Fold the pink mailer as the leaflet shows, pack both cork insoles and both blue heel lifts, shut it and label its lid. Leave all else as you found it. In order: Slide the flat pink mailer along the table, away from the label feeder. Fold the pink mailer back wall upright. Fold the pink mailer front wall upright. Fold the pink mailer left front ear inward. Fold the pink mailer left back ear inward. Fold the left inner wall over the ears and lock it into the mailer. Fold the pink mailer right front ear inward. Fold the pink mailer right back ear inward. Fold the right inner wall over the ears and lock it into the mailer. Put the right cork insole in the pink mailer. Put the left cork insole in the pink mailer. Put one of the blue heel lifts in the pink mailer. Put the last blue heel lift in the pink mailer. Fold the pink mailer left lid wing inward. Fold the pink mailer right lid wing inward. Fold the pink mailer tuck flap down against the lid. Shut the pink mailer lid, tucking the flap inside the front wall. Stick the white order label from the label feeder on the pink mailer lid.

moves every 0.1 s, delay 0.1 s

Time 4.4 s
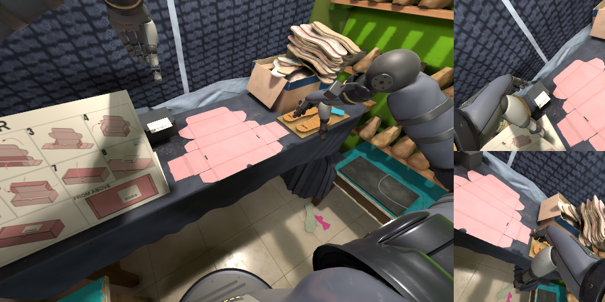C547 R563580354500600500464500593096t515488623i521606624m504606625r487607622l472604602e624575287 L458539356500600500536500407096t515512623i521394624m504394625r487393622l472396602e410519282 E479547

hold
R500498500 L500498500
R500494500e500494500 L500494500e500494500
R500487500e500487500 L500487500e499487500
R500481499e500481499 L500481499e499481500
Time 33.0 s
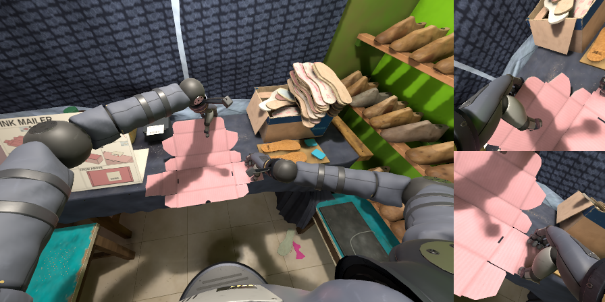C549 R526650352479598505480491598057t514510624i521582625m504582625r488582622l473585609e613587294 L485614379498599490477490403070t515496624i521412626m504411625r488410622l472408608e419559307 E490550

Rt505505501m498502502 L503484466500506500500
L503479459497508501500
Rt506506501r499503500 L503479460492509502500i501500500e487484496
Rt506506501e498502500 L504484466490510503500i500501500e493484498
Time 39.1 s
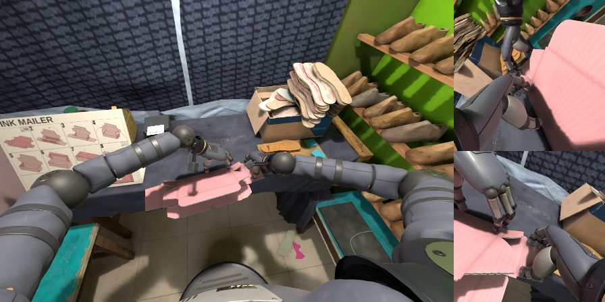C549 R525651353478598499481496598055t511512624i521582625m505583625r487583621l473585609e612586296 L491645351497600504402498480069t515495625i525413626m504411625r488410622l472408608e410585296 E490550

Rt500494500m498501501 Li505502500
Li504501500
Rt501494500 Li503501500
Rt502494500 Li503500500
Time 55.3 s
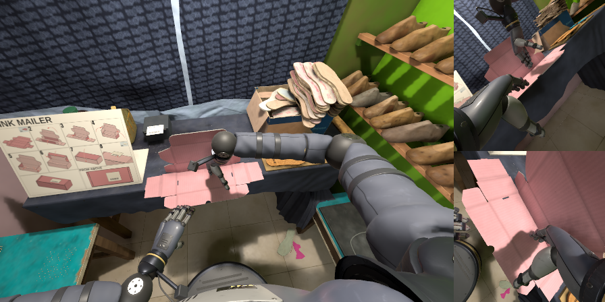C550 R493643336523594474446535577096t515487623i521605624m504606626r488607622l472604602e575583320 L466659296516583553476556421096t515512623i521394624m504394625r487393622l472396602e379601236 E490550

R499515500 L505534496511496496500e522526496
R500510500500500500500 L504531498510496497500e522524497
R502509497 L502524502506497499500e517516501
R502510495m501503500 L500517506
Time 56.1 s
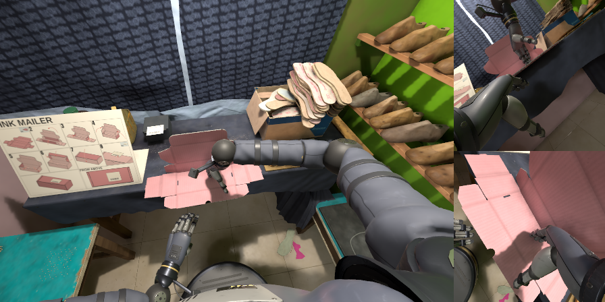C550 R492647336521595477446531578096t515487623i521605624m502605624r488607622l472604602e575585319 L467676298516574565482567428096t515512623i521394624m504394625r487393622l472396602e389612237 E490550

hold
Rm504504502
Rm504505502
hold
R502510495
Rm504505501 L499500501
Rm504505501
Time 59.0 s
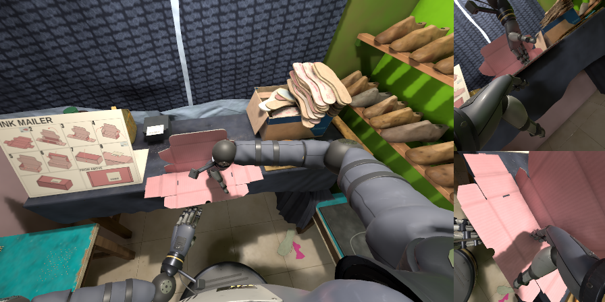C550 R492647336521595478446530579096t515487623i521605624m504606625r488607622l472604602e576586319 L471675307516574565482567428096t515512623i521394624m504394625r487393622l472396602e393614241 E490550

Rm504507501 L501489502
L499485499
L499482499m500499500
L500481501e492494502
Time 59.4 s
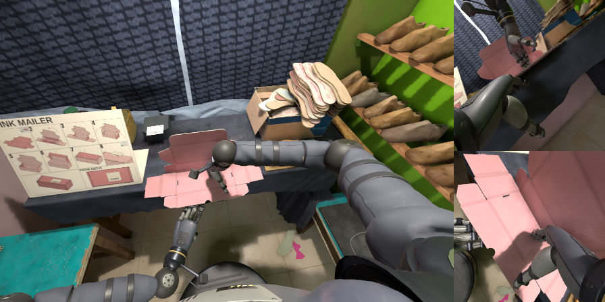C550 R492647337521595478446529579096t515487623i521605624m504606625r488607622l472604602e576586319 L472670307516575565482567428096t515512623i521394624m504396626r487393622l472396602e390613241 E490550

Re496500501 L500482502499499500500m500496499
L500482503499499500500m499495499
L500482503498499500500m499494498r500498499
R501512495 L499482505497498500500m499493498
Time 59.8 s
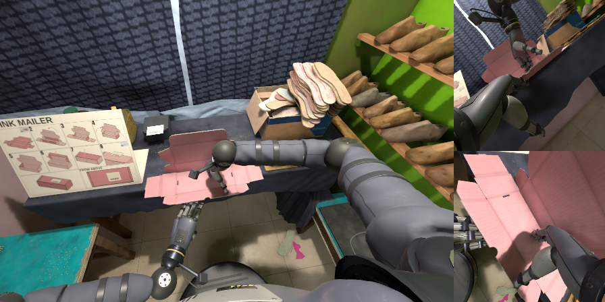C550 R492647336521595478446529579096t515487623i521605624m504606626r488607622l472604602e576585319 L472664307515575564483566427096t515512623i521394624m504397626r488395623l472396602e389611241 E490550

L499482508496498501500r500497498l500498499
L499482511495497501500m499493498r500496498l500498499
Rm505508499 L499483512494497501500l500499499
L499483514494497502500l500499500
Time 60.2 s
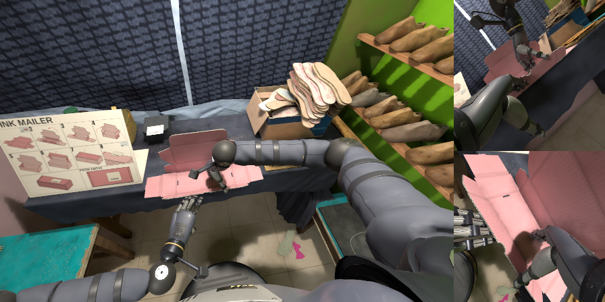C550 R492647336521595478446529579096t515487623i521605624m504606626r488607622l472604602e576585319 L472656310512580558485560421096t515512623i521394624m504394625r488394621l472396602e387609243 E490550

L498485516494497502500m500495499
L498487518493497501500r499495499e501496517
L498491520492496501500e503497520
Rm505504501 L499494522491495501500m500496500r499493499e506498521
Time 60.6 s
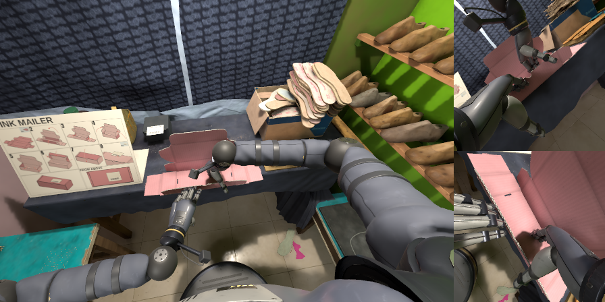C549 R492647337521595478446530579096t515487623i521605624m504609624r488607622l472604602e576585320 L472650315508586550488551415096t515512623i521394624m504393625r488397622l472396602e387608249 E490550

L499498522490495501500r499492498
Rm505502501 L499500519491496501500r499492498
Rm504501502 L499501515493497501500r499492498
L499502509496499501500
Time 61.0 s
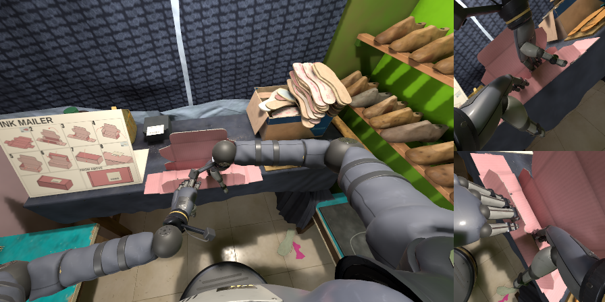C549 R492647337521595478446529579096t515487623i521605624m504610624r488607622l472604602e575585320 L471649321504591540493541409096t515512623i521394624m504393625r487393622l472396602e390607255 E490550

Rm504500502 Lm501496499
Rm505499502 L498503503r500498499
hold
Rm505498502 Lm500498500r500499499
Lr500500499
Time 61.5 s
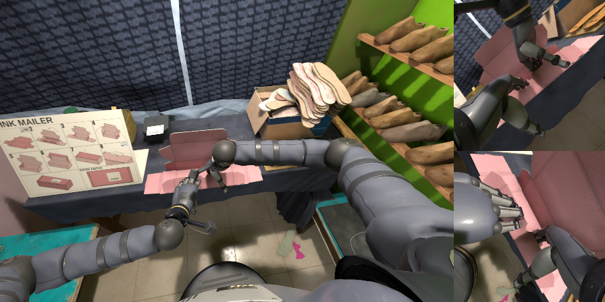C550 R492647337520596479446529579096t515488623i521605624m504609625r488607622l472604602e576585319 L471649323503592538493538408096t515513623i521394624m505393625r487390621l472396602e391607257 E490550

Rm505498502 Lm500498500
Rm505497502 Lr500502501
Lr500503501
Rm504496502 Lm499498500
hold
Rm504495502
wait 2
Rm504495502
Rm504494502
hold
Rt500503501
Rt503514502 Lm499498499
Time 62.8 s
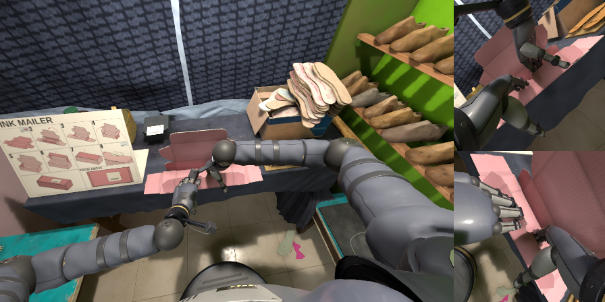C550 R492647337520596479446529579096t515488623i521605624m504608625r488607622l472604602e576585319 L471649323503592538493538408096t515512623i521394624m504393625r487393621l472396602e391607257 E490550

Rt504523503
Rt505539502
Rt504535500 Lm499498500
Rt502527499
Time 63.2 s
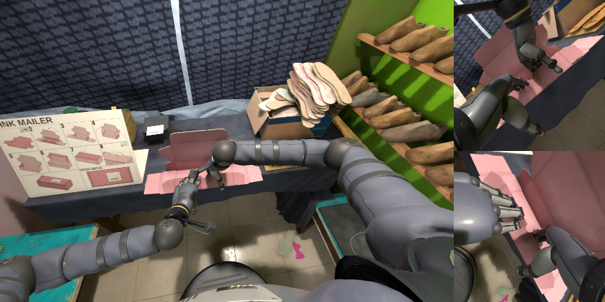C550 R492647337520596479446529579068t520523627i521605624m504608625r488607622l472604602e576585319 L471649323503592538493538408096t515512623i521394624m504394625r487393621l472396602e391607257 E490550

Rt501514498
hold
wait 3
Lm498498501
hold
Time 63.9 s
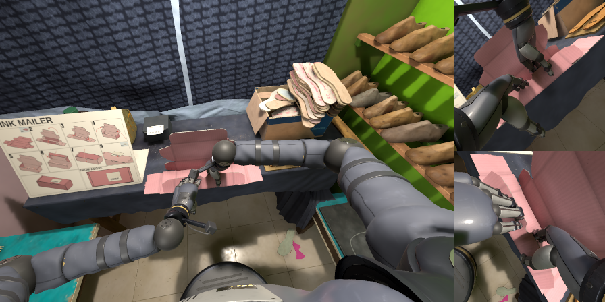C550 R492647337520596479446529579055t521537625i521605624m504608625r488607622l472604602e576585319 L471649323503592538493538408096t515512623i521394624m504394625r487393621l472396602e391607257 E490550

L497502499498501500500
L495499496497504500500m499498500
L493496491495506501500
L492494486493508501500
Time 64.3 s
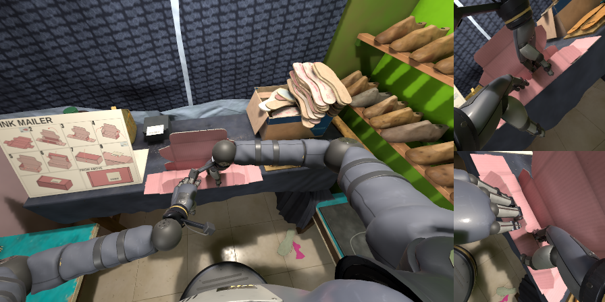C550 R492647337520596479446529579055t521537625i521605624m504608625r488607622l472604602e575585319 L471648321504593537490537408096t515512623i521394624m504393626r487393621l472396602e389606256 E490550

L489496483492507501500
L486499481491506501500m501501499
L475501479491507502500r499499501
Rt499502500 L462501478493508502500e465460474
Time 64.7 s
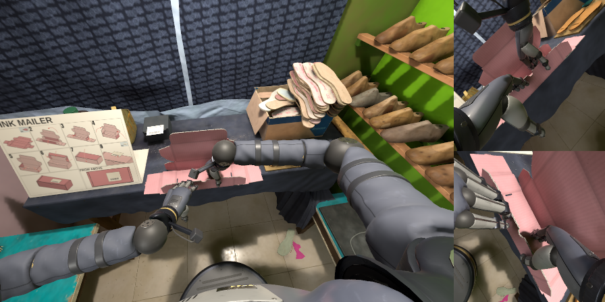C550 R492647337520596479446529579055t521536625i521605624m504608625r488607622l472604602e576585319 L467646314506596527480527406096t515512623i521394624m503392626r488393621l472396602e381599253 E490550

Rt499507497 L453500480494509501500m500501500
Rt497506497 L452500485495509501500r500501500
Rt496505498 L462501494495507501500
Rt496506497 L475503503494505501500
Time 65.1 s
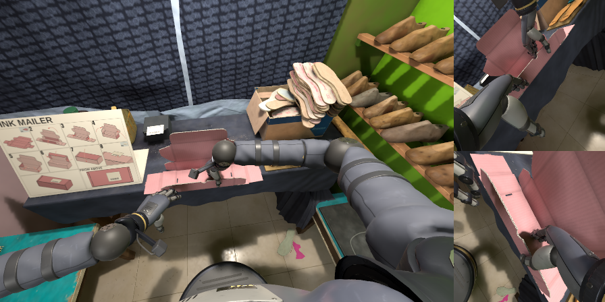C550 R492647337520596479446529579055t521537624i521605624m504608624r488607622l472604602e576585319 L447646305506598517466518408096t515512623i521394624m504394625r487393622l472396602e366577238 E490550

Rt496508496 L484504508495503502500
Rt496510496 L489503509496501502500
L494502507
L498501504499501500500
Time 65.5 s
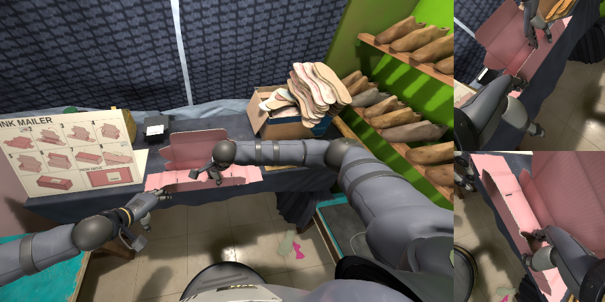C550 R492647336520596479446529579052t518540622i521605624m504608624r488607622l472604602e576585319 L440647307504599510462511408096t515512623i521394624m504394625r487393622l472396602e365573239 E490550

hold
L499501501
hold
hold
hold
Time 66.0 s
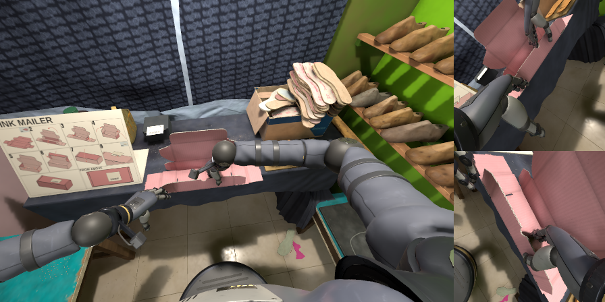C550 R492647337520596479446529579051t518541622i521605624m504609624r488607622l472604602e576585319 L440647307504599510461511408096t515512623i521394624m504394625r487393622l472396602e365573239 E490550

Li498500500m500510501r500503500
Li496500500m500534493r500524499l501512505
Li495500500m501555471r502558480l504543504
Li496500500m502550456r503561455l507563481
Lm500529461r502540448l506551456
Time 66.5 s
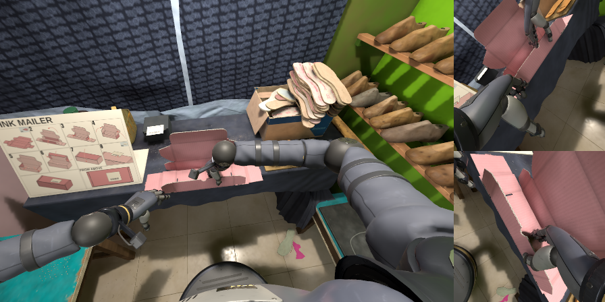C550 R492647337520596479446529579051t518541622i521605624m504609624r488607622l472604602e576585319 L440647307504599510461511408076t515512623i518396624m505447600r489448604l476437606e365573239 E490550

Lm500509479r501512463l503524456
Lm501502491l500502474
Lm501501494l500500494
Lr500500498l501500498
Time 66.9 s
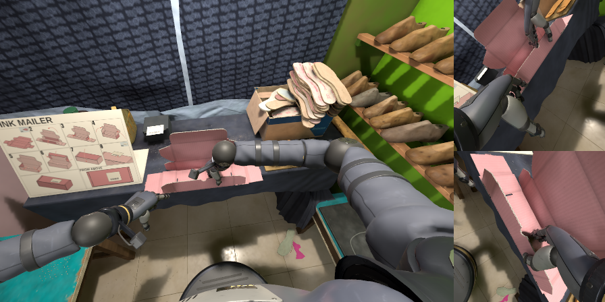C550 R492647337520596479446529579051t518541622i521605624m504609624r488607622l472604602e576585319 L440647307504599510461511408072t515512623i516394624m506456577r490460567l478461562e365573239 E490550

Ll501500498
Lm500500499
hold
Ll500500499
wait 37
Rt498496502m503496502
Rt499489500m500500501
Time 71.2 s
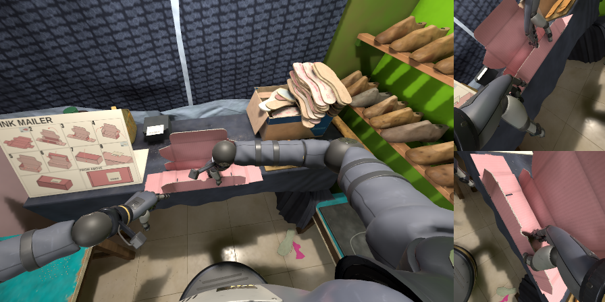C550 R492647337520596479446529579051t518541622i521605624m504609624r488607622l472604602e576585319 L440647307504599510461511408072t515512623i516394624m506457574r490460566l479461560e365573239 E490550

Rt499484498
Rt500489496m501500500
Rt500492495
Rt501501497
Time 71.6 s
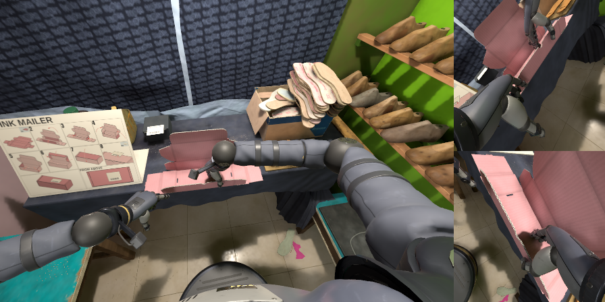C550 R492647336521595478446530579066t517527621i521605624m502609623r488607622l472604602e576585319 L440647307504599510461511408072t515512623i516394624m506457574r490460566l479461560e365573239 E490550

Rt501504499
hold
hold
hold
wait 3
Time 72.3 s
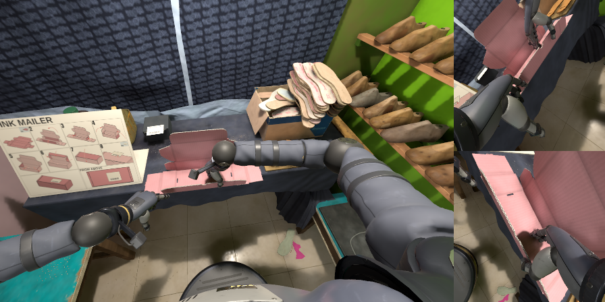C550 R492647336521595478446530578065t519528620i521605624m502610622r488607622l472604602e576585319 L440647307504599510461511408072t515512623i516394624m506457574r490460566l479461560e365573239 E490550

hold
hold
hold
hold
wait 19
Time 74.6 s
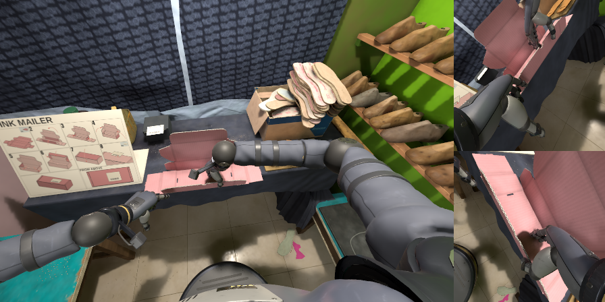C550 R492647336521595478446530578065t519528620i521605624m502610622r488607622l472604602e576585319 L440647307504599510461511408072t515512623i516394624m506457574r490460566l479461560e365573239 E490550

hold
hold
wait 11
L492500512496500502500
L485499522493500503500
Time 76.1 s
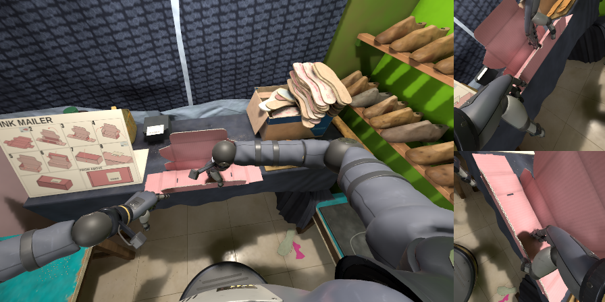C550 R492647336521595478446530578065t519528619i521605624m502610622r488607622l472604602e576585319 L439647309503600508461508408072t515512623i516394624m506457574r490460566l479461560e365573240 E490550

L490497529495500502500
L500497529
L510496526e507504525
L517497520i499498499
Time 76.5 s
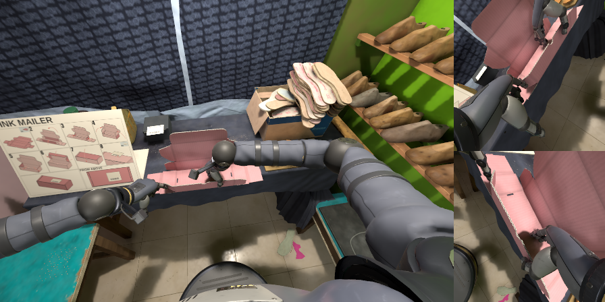C550 R492647336521595478446530578063t518530619i521605624m502610622r488607622l472604602e576585319 L437646319501600503461504408070t515512623i516397625m506457574r490460566l479461560e366572246 E490550

L523498512i499496499
L521500504
L512500501i500496499
Rt500501499
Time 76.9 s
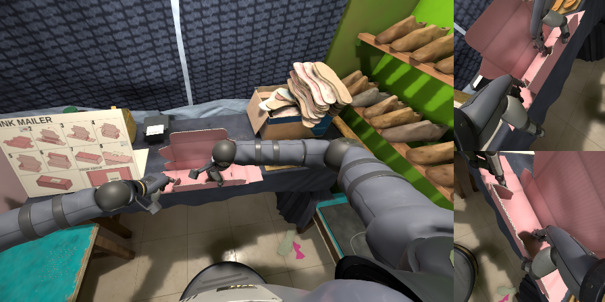C550 R492647336521595478446530578063t519529619i521605624m502610622r488607622l472604602e576585319 L445645322501600503461504408071t515512623i514395624m506457574r490460566l479461560e370576255 E490550

Li501497499
R500501501500500500500
hold
Li501501500
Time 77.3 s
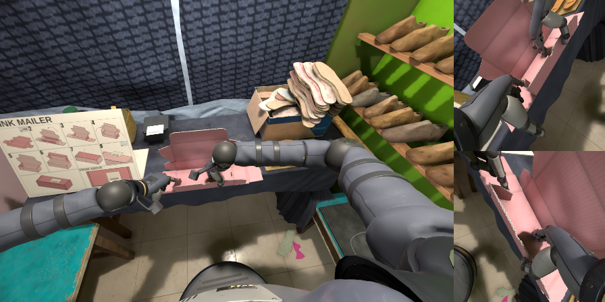C550 R492647336520596480445528579063t519530618i521605624m503609624r488607622l472604602e576585319 L445645322502600503461504408073t515512623i515392623m506457574r490460566l479461560e370576255 E490550

hold
Li501501500
hold
Li501500500
L501500500
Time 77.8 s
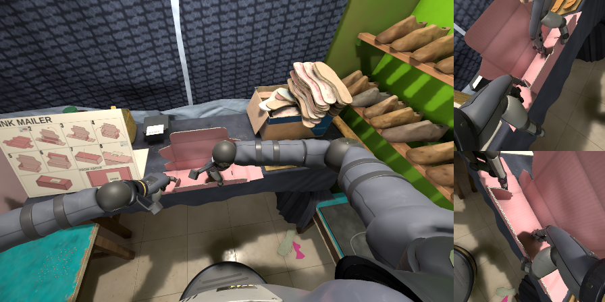C550 R492647336520596479446529579063t519529619i521605624m503609624r488607622l472604602e576585319 L445645322501600503461504408072t515512623i515394623m506457574r490460566l479461560e370576255 E490550

R502506498496500498500 L508501496i501501500
R503511495493499497500 L518502491500499500500i501503501
R504512494493499497500 L518503489i501504502
L512504490i501506502
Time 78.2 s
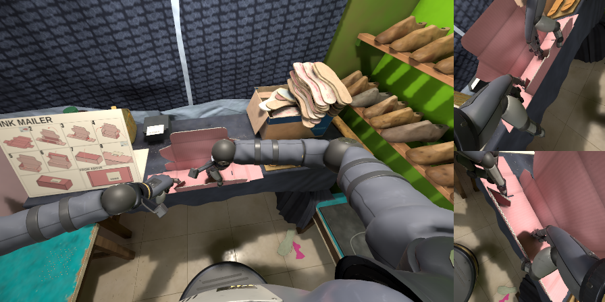C550 R492647336521595477445531578064t519529619i521605624m502610622r488607622l472604602e575585319 L451645319501600504462504407071t515512623i515396624m506457574r490460566l479461560e372579257 E490550

L502502498i501506502
R504512496 L494500506i501506501
L488499512i501506501
L483499513i500505501
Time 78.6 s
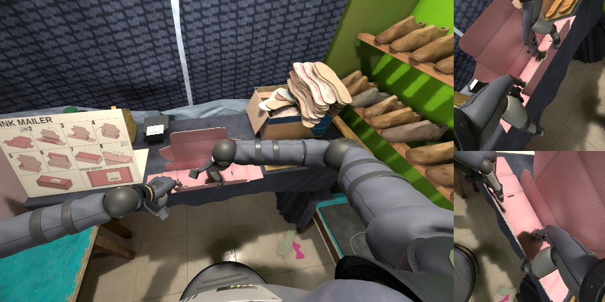C550 R492647336520595477445530578064t519529619i521605624m502610622r488607622l472604602e576585319 L449645320501600504462504408068t515512623i516402625m506457574r490460566l479461560e371578256 E490550

L479499509
L475500503i499496500
L470498502496497500500i499491498
L468495506492493499500i499491498
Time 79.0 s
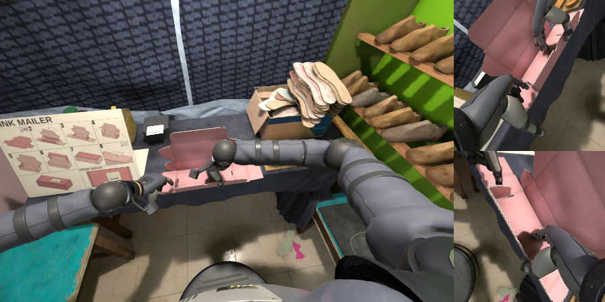C550 R492647336520595477445530578064t519529619i521605624m502610622r488607622l472604602e576585319 L439644322501600501464502407069t515513623i515399625m506457574r490460566l479461560e368573252 E490550

L471493513490490498500
L477494519489487497500e500488510
L486498531493487495500
L494504543499488494500
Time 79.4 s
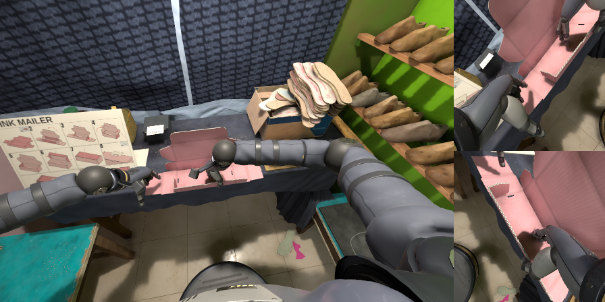C550 R492647336520595477445530578064t519529619i521605624m502610621r488607622l472604602e576585319 L429642330507599489480491402071t515512623i515396624m506457574r490460566l479461560e368569255 E490550

L498509546502489494500
L500510541502491494500
L505509527501493490500
L510507512500495486500
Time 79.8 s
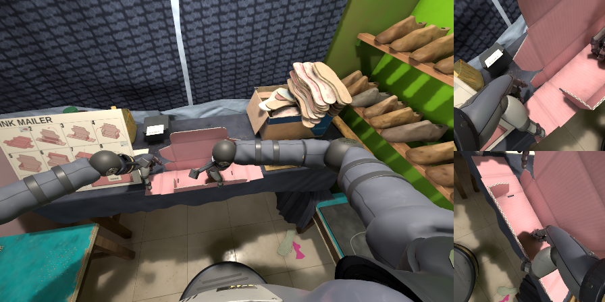C550 R492647336520595477445530578064t519529619i521605624m502610622r488607622l472604602e576585319 L430645346520598492492494400071t515512623i515395624m506457574r490460566l479461560e373574263 E490550

L511505504499496485500
L511503503499497486500
L507502502499498491500
L503501502
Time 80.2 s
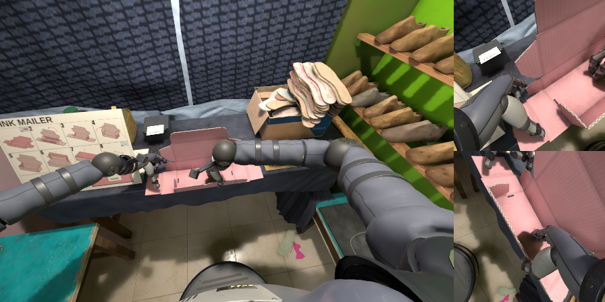C550 R492647336520595477445530578064t519529619i521605624m502610621r488607622l472604602e576585319 L435646347538592492496493400071t515512623i515395624m506457574r490460566l479461560e373576263 E490550

L500501501
hold
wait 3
L500502501
hold
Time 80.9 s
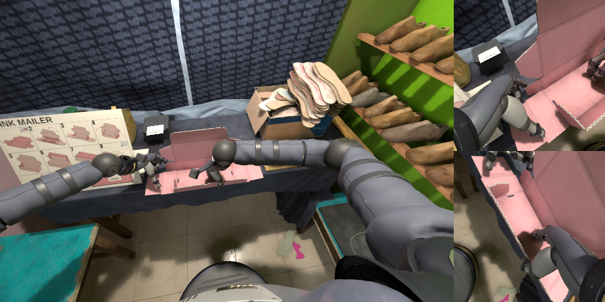C550 R492647336520595477445530578064t519529619i521605624m502610622r488607622l472604602e576585319 L435646347539592492496493400071t515512623i515395624m506457574r490460566l479461560e373577262 E490550

hold
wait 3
L500501499499500500500
L500497487497499498500
L501493474495498498500
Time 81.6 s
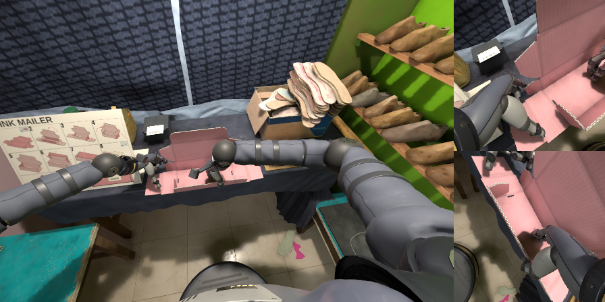C550 R492647336520595477445530578064t519529619i521605624m502610621r488607622l472604602e576585319 L435646346539592492496493400071t515512623i515395624m506457574r490460566l479461560e372576261 E490550

L508491471492499504500i500499500e493489493
L517491476488500512500
L526491487487500517500
L531491497488500519500
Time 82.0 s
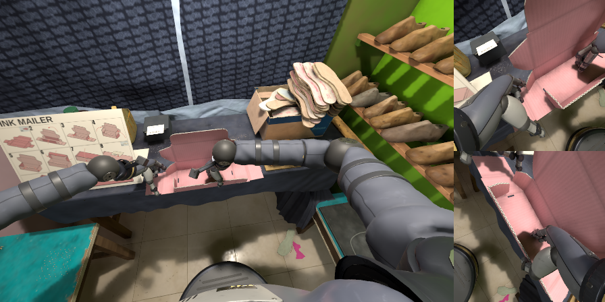C550 R492647336521595477445530578064t519529619i521605624m502610622r488607622l472604602e576585319 L440642334530593480500479402072t515512623i515393623m506457574r490460566l479461560e373573264 E490550

L534493506491498517500
L534496512494496513500i501500500
L530500517498495511500i502500500
L523503520500495509500
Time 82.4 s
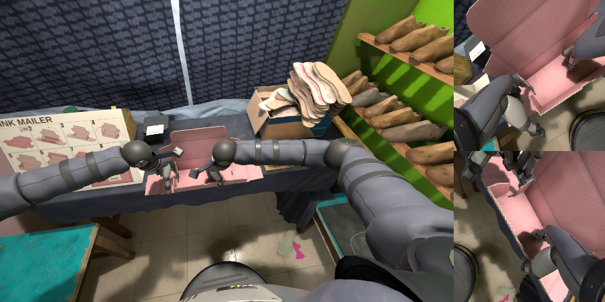C550 R492647336520595477445530578064t519529619i521605624m502610622r488607622l472604602e576585319 L452640336510595471510470405071t515512623i514395624m506457574r490460566l479461560e386574282 E490550

L516505519501495505500i502499500
L508505515502495502500e514501512
L500503503501499501500e501498502
L493499491500503500500i500498499e490496493
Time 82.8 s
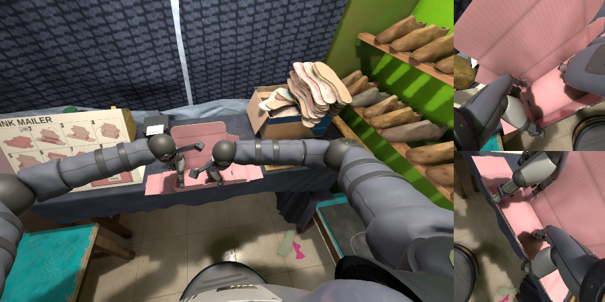C550 R492647336520595477445530578064t519529618i521605624m502610622r488607622l472604602e576585319 L458641342505596473519472406071t515512623i516396624m506457574r490460566l479461560e392575288 E490550

L487498484500507500500
L481498483501509500500
L474500486502511500500
L468503491503512498500i499500500
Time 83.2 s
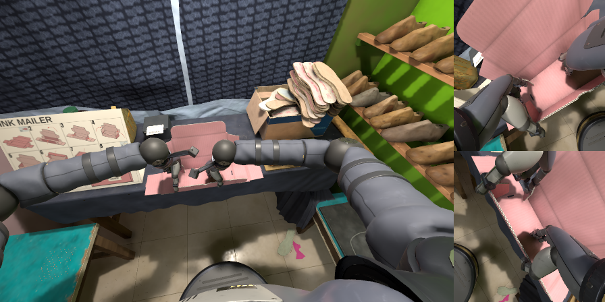C550 R492647336520595477445530578064t519529619i521605624m502610621r488607622l472604602e576585319 L451640335502596474509474404072t515512623i516394623m506457574r490460566l479461560e383573280 E490550

L467504499507511492500
L471503506510507486500
L482502506508503489500
L493501504
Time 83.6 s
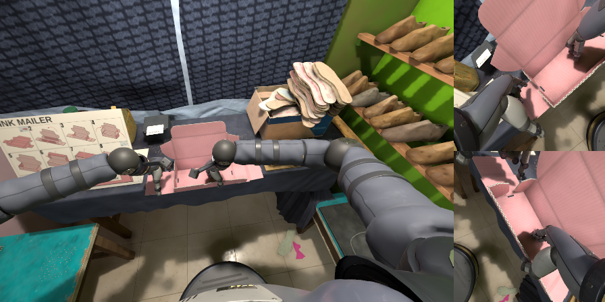C550 R492647336520595477445530578064t519529619i521605624m502610621r488607622l472604602e576585319 L439641335512598484493485401072t515512623i515394623m506457574r490460566l479461560e373572265 E490550

hold
hold
hold
hold
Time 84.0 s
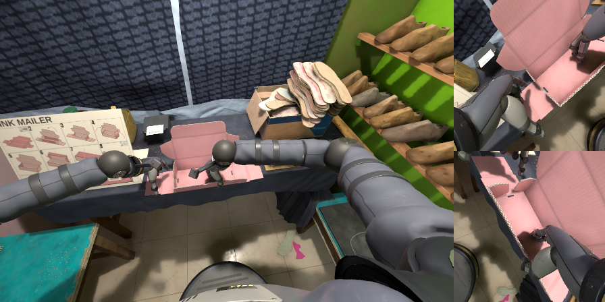C550 R492647336520595477445530578064t519529618i521605624m502610621r488607622l472604602e576585319 L438641336513598485493486401072t515512623i515394623m506457574r490460566l479461560e373572264 E490550

hold
hold
hold
hold
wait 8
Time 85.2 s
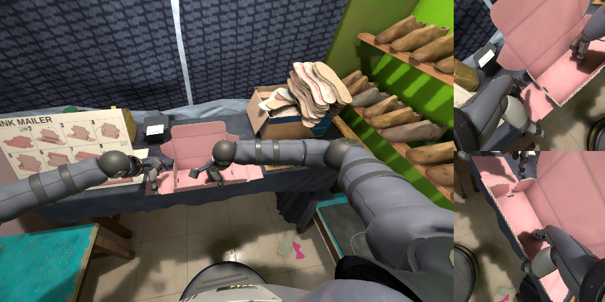C550 R492647336520595477445530578064t519529619i521605624m502610621r488607622l472604602e576585319 L438641336513598485493486401072t515512623i515394623m506457574r490460566l479461560e373572265 E490550

hold
L492492505499499503500
L484482510497498506500e499484506
L480474516495497507500
L481472521494497507500
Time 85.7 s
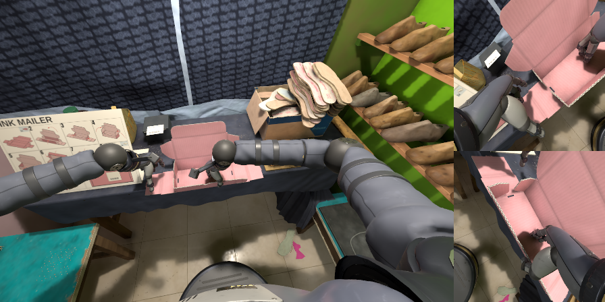C550 R492647336520595477445530578064t519529618i521605624m502610621r488607622l472604602e576585319 L433635339507598482496482402072t515512623i515394623m506457574r490460566l479461560e373567267 E490550

L487476528493497504500
L494482532492497502500
L499486530493497501500
L505489524494498499500
